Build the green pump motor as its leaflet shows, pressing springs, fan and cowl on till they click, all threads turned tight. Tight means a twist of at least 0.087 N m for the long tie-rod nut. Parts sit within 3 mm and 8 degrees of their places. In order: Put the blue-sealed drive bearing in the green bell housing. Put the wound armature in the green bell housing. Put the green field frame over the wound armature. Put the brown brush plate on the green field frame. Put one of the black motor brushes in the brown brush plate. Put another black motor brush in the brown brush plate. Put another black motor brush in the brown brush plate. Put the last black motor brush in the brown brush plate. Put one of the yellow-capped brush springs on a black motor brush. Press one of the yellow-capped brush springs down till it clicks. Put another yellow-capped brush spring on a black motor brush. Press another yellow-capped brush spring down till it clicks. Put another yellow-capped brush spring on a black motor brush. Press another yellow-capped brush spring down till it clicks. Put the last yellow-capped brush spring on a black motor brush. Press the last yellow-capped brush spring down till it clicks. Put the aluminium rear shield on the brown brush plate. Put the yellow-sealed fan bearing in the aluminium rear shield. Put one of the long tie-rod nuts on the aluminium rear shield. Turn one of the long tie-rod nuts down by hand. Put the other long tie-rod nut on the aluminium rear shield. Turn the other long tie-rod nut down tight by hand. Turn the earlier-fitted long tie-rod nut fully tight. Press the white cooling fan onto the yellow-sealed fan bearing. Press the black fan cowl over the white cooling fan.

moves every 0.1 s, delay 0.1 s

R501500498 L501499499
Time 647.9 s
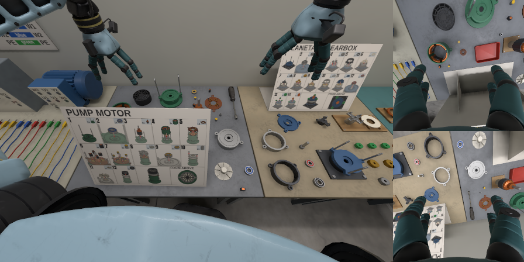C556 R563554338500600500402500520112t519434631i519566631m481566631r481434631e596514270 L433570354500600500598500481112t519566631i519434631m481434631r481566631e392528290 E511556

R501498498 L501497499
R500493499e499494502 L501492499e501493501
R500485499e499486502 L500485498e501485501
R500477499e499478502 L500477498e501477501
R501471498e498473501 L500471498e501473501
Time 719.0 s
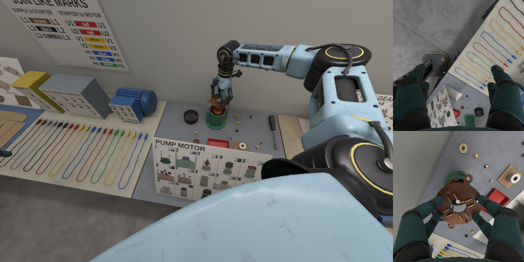C557 R530622378500600500542500409060t519466631i519542633m481534631r481458632e582549324 L375584271500600500457500590112t519566631i519434631m481434631r481566631e378543195 E474557

hold
hold
R502499499500499500500
hold
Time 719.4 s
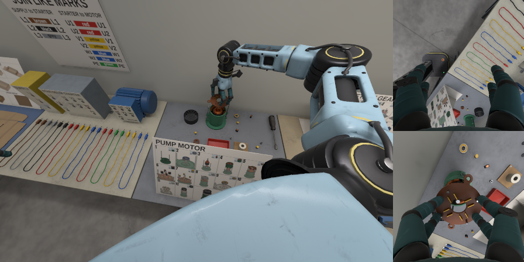C557 R530622378500600500542500409060t519466631i519542633m481534631r481458632e582549324 L376584271500600500457500590112t519566631i519434631m481434631r481566631e378543195 E474557

hold
hold
R501509499500501500500
R501517500500502500500
R501522500
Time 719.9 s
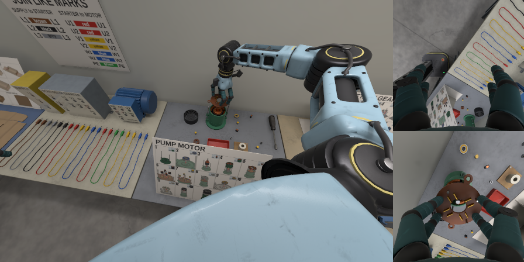C557 R530622378500600500542500409060t519466631i519542633m481534631r481458632e582549324 L376584271500600500457500590112t519566631i519434631m481434631r481566631e378543195 E474557

R500519500
R500516499
R501512499
hold
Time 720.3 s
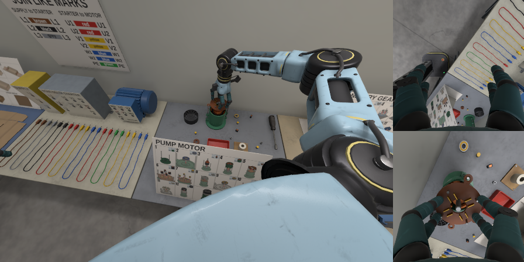C557 R530629379501600500541499409060t519466631i519542633m481534631r481458632e580552325 L376584271500600500457500590112t519566631i519434631m481434631r481566631e378543195 E474557

hold
hold
hold
R500508499
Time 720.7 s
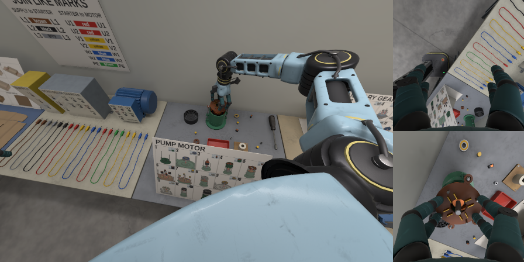C557 R531631379501600500541499409060t519466631i519542633m481534631r481458632e580553325 L376584271500600500457500590112t519566631i519434631m481434631r481566631e378543195 E474557

R500516499
R501521499
R501520499
R501515499
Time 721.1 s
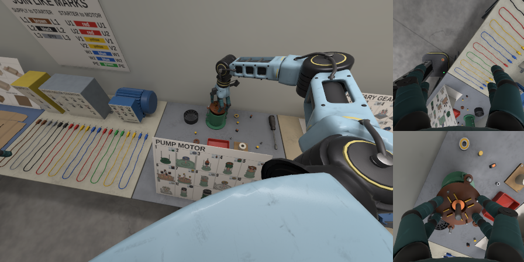C557 R530636379501600500541499409060t519466631i519542633m481534631r481458632e579554325 L376584271500600500457500590112t519566631i519434631m481434631r481566631e378543195 E474557

R501511498
hold
hold
hold
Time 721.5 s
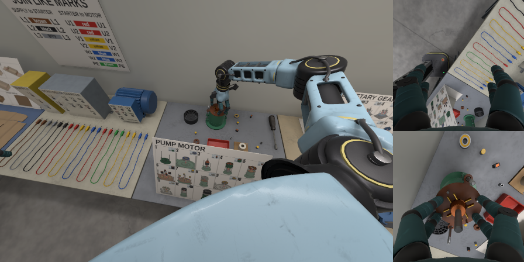C557 R531640379501600500541500409060t519466631i519542633m481534631r481458632e578556326 L376584271500600500457500590112t519566631i519434631m481434631r481566631e378543195 E474557

R500501499i500497500r500503500
Ri500501500r500501500
Rt500498500i500502500m500502500r500498500
Rt500495500i500504500m500505500r500496500
Rt500484500i500512500m500516500r500488500
R501500499t500477499i500521499m500524499r500480499
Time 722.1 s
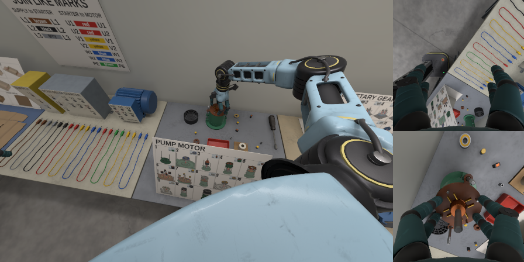C557 R530640379500600500541500409066t519463631i519544633m481536631r481455632e578556326 L375584271500600500457500590112t519566631i519434631m481434631r481566631e378543195 E474557

Rt500478498i500518498m500524498r500480498
Rt500492499i500506498m500511499r500493498
R501496499t500502500i500496499m500501500r500504499
R501490499t500505501i500493500m500496501r500509500
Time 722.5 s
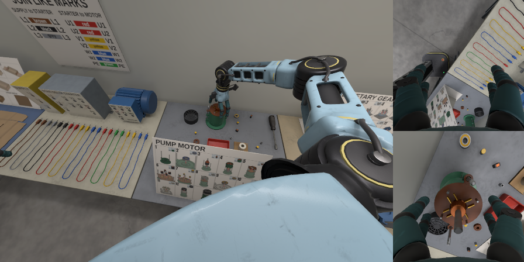C557 R530640379501600500541500409103t519441630i519561631m481559630r481438631e578556326 L376584271500600500457500590112t519566631i519434631m481434631r481566631e378543195 E474557

R500479499
R500468499i500497500
R500462499m500498500
R501461499
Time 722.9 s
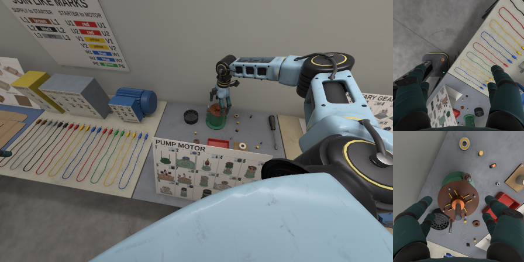C557 R530633379501600500541500409093t519446631i519555631m481555631r481446631e579554325 L376584271500600500457500590112t519566631i519434631m481434631r481566631e378543195 E474557

R501469499
hold
hold
hold
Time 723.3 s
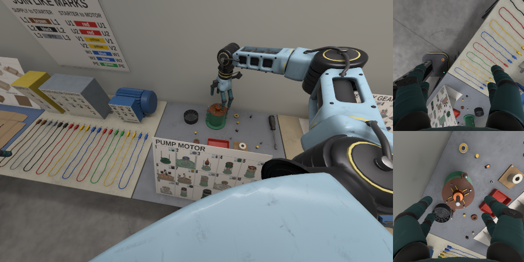C557 R530624379500600500541500409092t519446631i519554631m481554631r481446631e582551324 L375584271500600500457500590112t519566631i519434631m481434631r481566631e378543195 E474557

hold
R506490492500504499500t500513500i500489500m500488500r500512500e507493496 Le500499501
R512481484501507498500
R521479477502513497500t500512500i500489500m500488500r500511500
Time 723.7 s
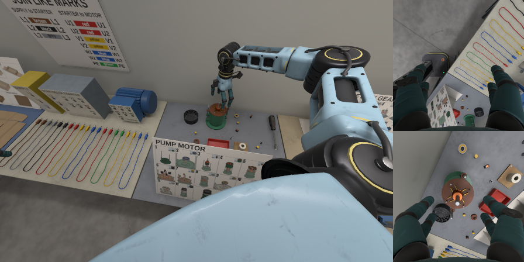C557 R531622377501600500539500408081t519453631i519549632m481549631r481451631e582550324 L376584271500600500457500590112t519566631i519434631m481434631r481566631e378542195 E474557

R527486474502518495500t500512500i500489500m500489500r500511500
R531497475501522494500t500512500i500489500m500488500r500511500
R530506478500524493500t500512500i500489500m500488500r500512500
R527513483500524493500t500512500i500488500m500488500r500512500
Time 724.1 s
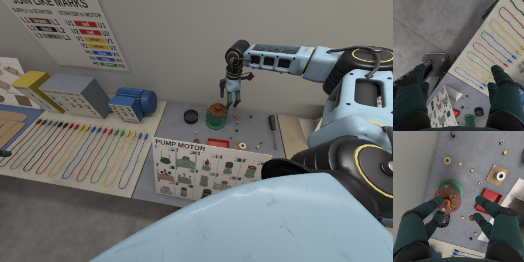C557 R540618370507600502519500402053t519468631i519536632m481535631r481464631e591548319 L375584271500600500457500590112t519566631i519434631m481434631r481566631e378542196 E474557

R524517485500524493500t500507500i500488500m500488500r500512500
R522520487500524493500t500505500i500489500m500494500r500507500
R521521488499524493500t500504500i500494500m500494500r500506500
R520523490499524493500i500496499m500496499r500504499
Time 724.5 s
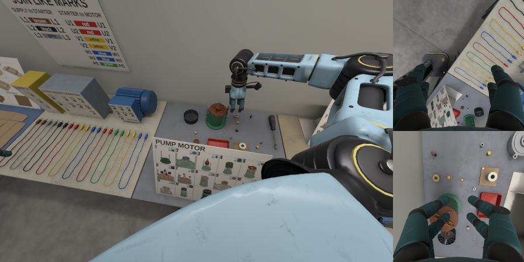C557 R548624365515599499490500401030t519477631i519523632m481524631r481476631e595549315 L375584271500600500457500590112t519566631i519434631m481434631r481566631e378542195 E474557

R519524490498524493500t500506498i500492497m500490497r500510497
R517525491498524493500t500501500i500498500m500499500r500502500
R516527492498523494500t500499500
R516529492497523494500e491505507
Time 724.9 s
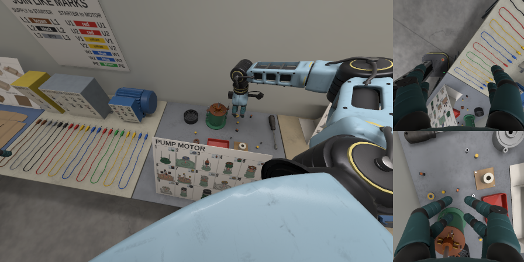C557 R555632362521597491462500408021t519481630i519519630m481518630r481482630e594552316 L375584271500600500457500590112t519566631i519434631m481434631r481566631e378542195 E474557

R515531492497523494500
R516535492497523494500i500501500
R515539493497522495500
R514539494497517497500
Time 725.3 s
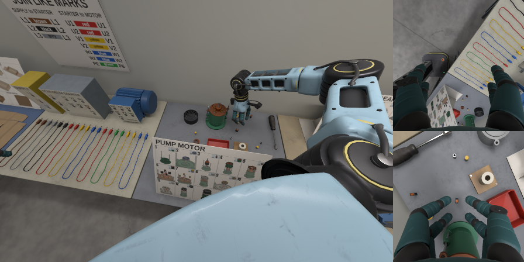C557 R560644359524595481438500422025t519480631i519520631m481520631r481480631e591554318 L375584271500600500457500590112t519566631i519434631m481434631r481566631e378542195 E474557

R511534496498510498500
R507522497
hold
R501502498501500500500
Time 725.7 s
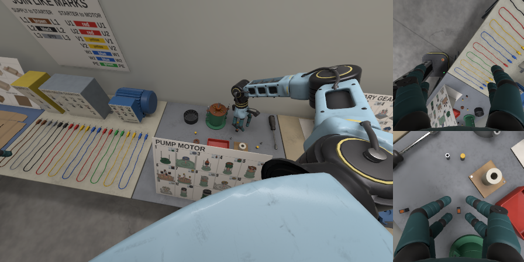C557 R563655358524594475429500430025t519480631i519521631m481520631r481480631e587559320 L375584271500600500457500590112t519566631i519434631m481434631r481566631e378542195 E474557

hold
hold
hold
R500512499
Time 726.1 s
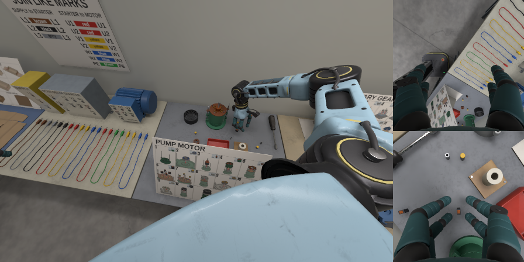C557 R563655358524594476429500430025t519480631i519521631m481520631r481480631e588559320 L375584271500600500457500590112t519566631i519434631m481434631r481566631e378542195 E474557

R499524499
R499531498
R500528499
R500518499
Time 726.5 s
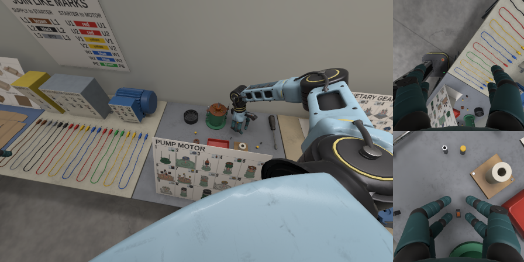C557 R563663357524594475429500430025t519480631i519521631m481520631r481480631e585562321 L375584271500600500457500590112t519566631i519434631m481434631r481566631e378542195 E474557

hold
hold
R501500498
hold
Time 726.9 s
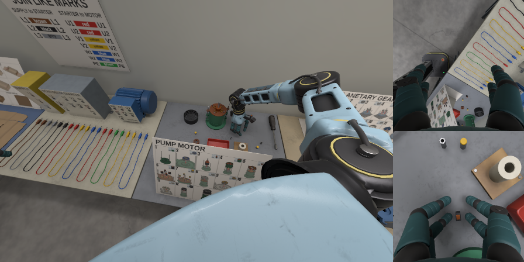C557 R563666357524594476429500430025t519480631i519521631m481520631r481480631e582565322 L375584271500600500457500590112t519566631i519434631m481434631r481566631e378542195 E474557

hold
Rt500504500i500495500m500495500r500505500
hold
Rt500504500i500495500m500495500r500505500
Rt500504500i500495500m500495500r500505500
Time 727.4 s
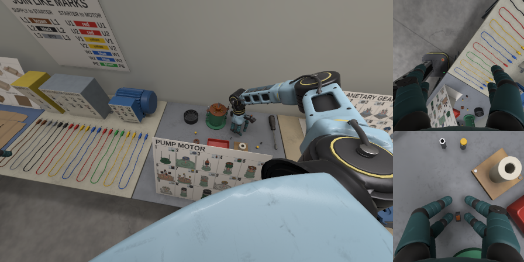C557 R563666357524594476429500430019t519482631i519518631m481517631r481483631e583565322 L375584271500600500457500590112t519566631i519434631m481434631r481566631e378542195 E474557

Rt500504500i500495500m500495500r500505500
Rt500504500i500495500m500495500r500505500
Rt500504500i500495500m500495500r500505500
Rt500504501i500495500m500499500r500501500
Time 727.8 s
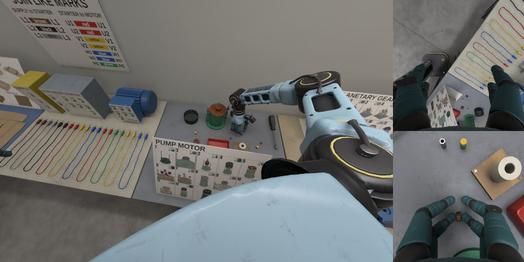C557 R563666357524594476429500430009t519487631i519512631m481512631r481488631e583565322 L375584271500600500457500590112t519566631i519434631m481434631r481566631e378542195 E474557

Rt500504500i500495499
Rt500505500i500495500m500500499
R500493500t500502500i500499500m500497499r500503499
R500481500t500504498i500494497m500491496r500510496
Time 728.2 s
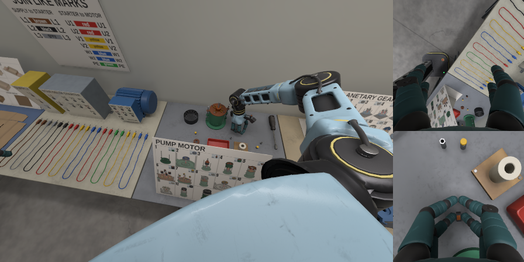C557 R563666357524594476429500430000t519492631i519507631m481512632r481488632e583565322 L375584271500600500457500590112t519566631i519434631m481434631r481566631e378542195 E474557

R498465502500494500500t500509495i500486492m500483492r500518492
R495451504500483500500t500513492i500479487m500475487r500525487
R492445508500472500500t500508496i500487493m500483493r500516492
R490445512500464500500t500500499i500498499m500494498r500506498e507477499
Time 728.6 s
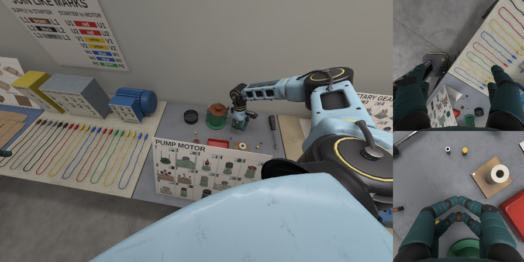C557 R562656358526594478434500425000t519494630i519505630m481511631r481490631e586560320 L375584271500600500457500590112t519566631i519434631m481434631r481566631e378542195 E474557

R488450515499461499500t500499500i500499499
R488455517499460499500i500499499m500494498r500506498
R487460518500459499500
R487463519500459500500
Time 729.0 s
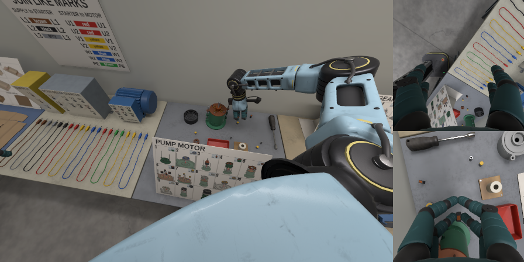C557 R559639364533594491472500404000t519492630i519506630m481511631r481489632e589553320 L375584271500600500457500590112t519566631i519434631m481434631r481566631e378542195 E474557

R486465520500460500500
R484467522500460500500
R481470525500460500500
R477474528500460499500t500502500
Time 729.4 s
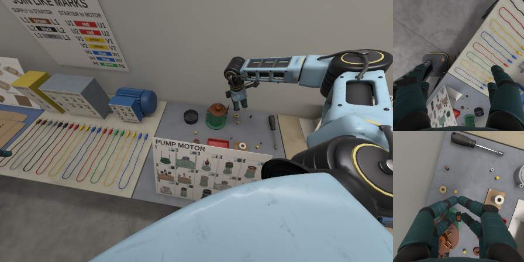C557 R554627371533594507519500402000t519492630i519506630m481511631r481489632e590549319 L375584271500600500457500590112t519566631i519434631m481434631r481566631e378542195 E474557

R472482529500462500500i500497500e485492509
R467493528501464500500i500497499e480495512
R468505523501469500500e479499512
R472514515501476500500e480503511
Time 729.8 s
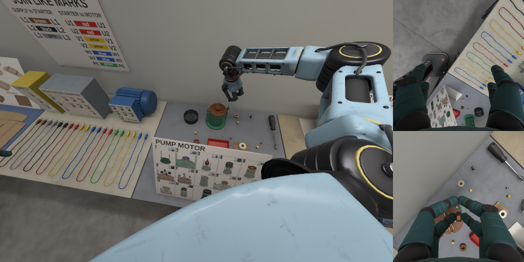C557 R545620381527594520561500421000t519493630i519506630m481511631r481489632e586547322 L375584271500600500457500590112t519566631i519434631m481434631r481566631e378542195 E474557

R481515508500484500500
R490510502
R497504500
hold
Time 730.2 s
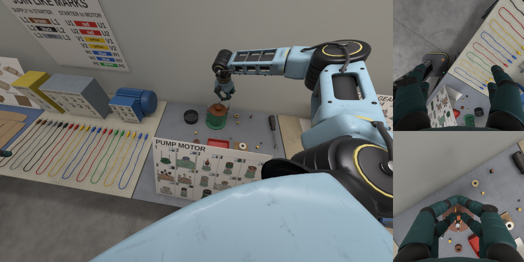C557 R537624386522594526577499437000t519493631i519506630m481511631r481489632e581548325 L376584271500600500457500590112t519566631i519434631m481434631r481566631e378542195 E474557

hold
hold
R500507500498500498500
R500515501496500495500
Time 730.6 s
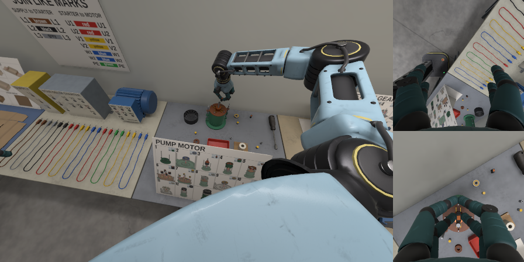C557 R536625386522594526578500437000t519493631i519506630m481511631r481489632e580548325 L376584271500600500457500590112t519566631i519434631m481434631r481566631e378542195 E474557

R499522502493500491500
R498523503491500488500
R497520502491500489500
R498515501493500491500
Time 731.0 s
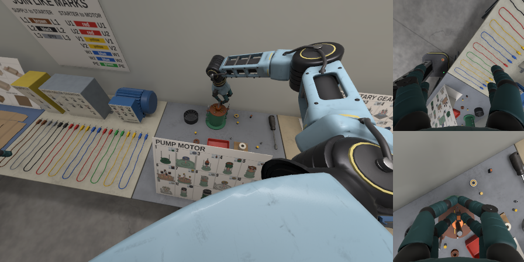C557 R536632387532593518577486437000t519493631i519506630m481511631r481489632e572550328 L375584271500600500457500590112t519566631i519434631m481434631r481566631e378542195 E474557

R499508499
R500504499
R501502498
R501503499
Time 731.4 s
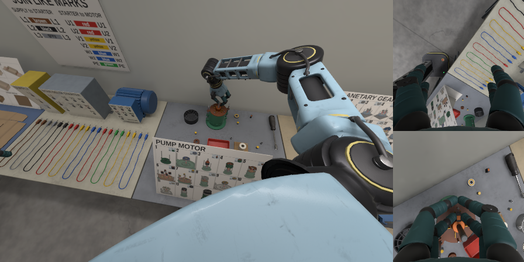C557 R536635387537592513576478438000t519493631i519506630m481511631r481489632e565553330 L376584271500600500457500590112t519566631i519434631m481434631r481566631e378543195 E474557

R501503499
R501503500
hold
R500500500
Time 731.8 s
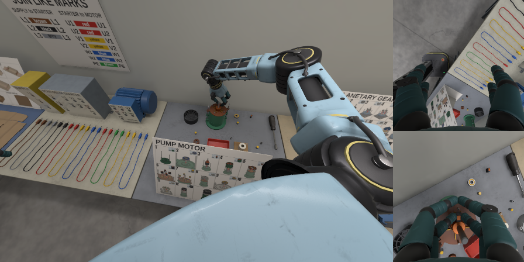C557 R536636387537592514576478438000t519493631i519506630m481511631r481489632e565554330 L376584271500600500457500590112t519566631i519434631m481434631r481566631e378542195 E474557

hold
R499500500
R500500500501500502500
R501500499503500504500
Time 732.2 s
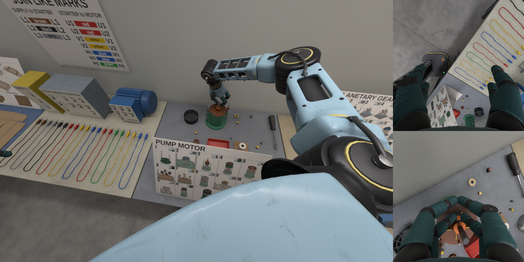C557 R535636387537592514576478438000t519493631i519506630m481511631r481489632e564554330 L376584271500600500457500590112t519566631i519434631m481434631r481566631e378543195 E474557

R503500498506500507500
R504501496507500509500
R505502495508500510500
R504503495508500510500
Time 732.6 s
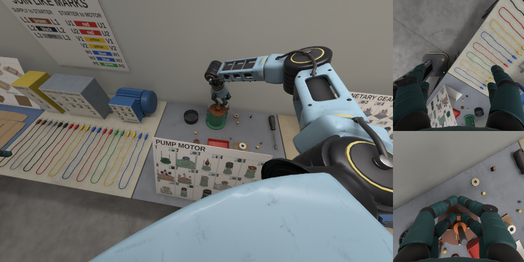C557 R536637387530593520577488437000t519493631i519506630m481511631r481489632e570553329 L376584271500600500457500590112t519566631i519434631m481434631r481566631e378543195 E474557

R502502495506500508500
hold
hold
R500499498
